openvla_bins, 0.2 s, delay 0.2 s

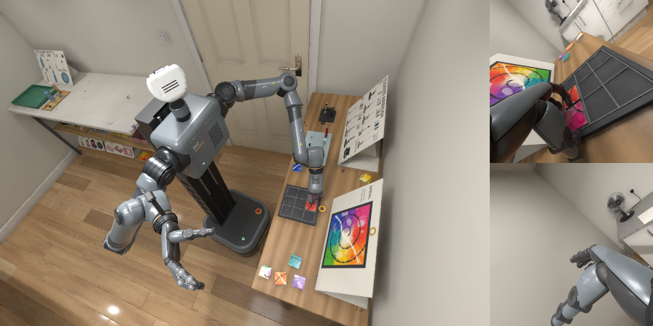R -98 220 559, 96 11 -26, -22 86 -46, 96, tips 17 -13 122, 29 106 123, 6 107 125, -18 107 121. L 347 163 1175, 33 62 72, 21 -79 58, 31, tips 17 -14 109, 27 -78 110, 6 -44 67, -13 -41 59. Base. Camera 1120, -19 -56 -81

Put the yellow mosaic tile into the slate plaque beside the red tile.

128 128 128 128 128 128 255 128 128 128 128 128 128 128 128 128 128 128 128 127 124 122 128 128 128 89 128 130 131 128 126 131 128 128 130 128 128 129 128 128 128
